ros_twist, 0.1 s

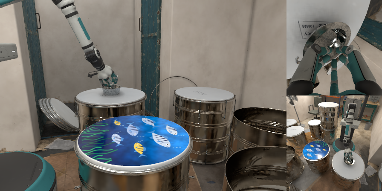R 679 253 653, 49 43 -76, 79 15 60, 28, tips 0 -23 146, 20 -7 147, 13 18 146, -12 17 146, -19 -7 146. Camera 470 -1038 899, 31 92 -25, 95 -32 0

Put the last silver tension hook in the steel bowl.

twist: {linear: {x: 0.000, y: 0.000, z: 0.000}, angular: {x: 0.00, y: 0.00, z: 0.00}}
gripper: {position: 0.031}
thumb: {thumb_x: 0.000, thumb_y: 0.001, thumb_z: 0.009}
index: {index_x: 0.000, index_y: 0.000, index_z: 0.000}
middle: {middle_x: 0.000, middle_y: 0.000, middle_z: 0.000}
ring: {ring_x: 0.000, ring_y: 0.000, ring_z: 0.000}
little: {little_x: 0.000, little_y: 0.000, little_z: 0.000}
